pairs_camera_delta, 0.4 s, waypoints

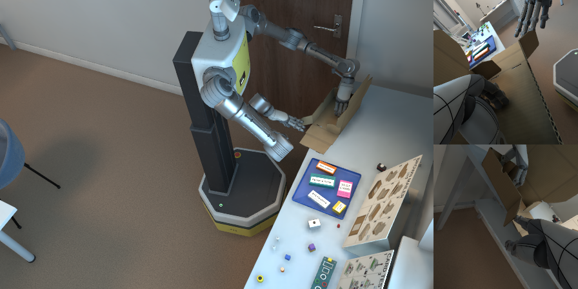R 345 -82 2256, 13 70 71, 99 -1 -17, 58, tips 26 88 116, 37 158 100, 6 167 110, -25 158 103. L 661 -198 2280, 16 60 79, 37 -77 51, 75, tips 11 -5 134, 25 -96 135, 7 -96 135, -11 -97 131. Base. Camera 2587, -15 -59 -79

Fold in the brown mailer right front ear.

R: position x=-5 y=-6 z=+18 rotation rx=-0.1 ry=+3.5 rz=+1.6 grip=-1 thumb thumb_x=+0 thumb_y=+0 thumb_z=+0 index index_x=+1 index_y=+2 index_z=-5 middle middle_x=+0 middle_y=+3 middle_z=-5 ring ring_x=-1 ring_y=+1 ring_z=-3 | L: position x=+2 y=+6 z=+13 rotation rx=+0.4 ry=-0.1 rz=+0.2 grip=-3 thumb thumb_x=+0 thumb_y=-2 thumb_z=+0 index index_x=+0 index_y=+2 index_z=+1 middle middle_x=+0 middle_y=+1 middle_z=+1 ring ring_x=+0 ring_y=+0 ring_z=+0 | base forward=+0 left=+0 turn_left=+0.0
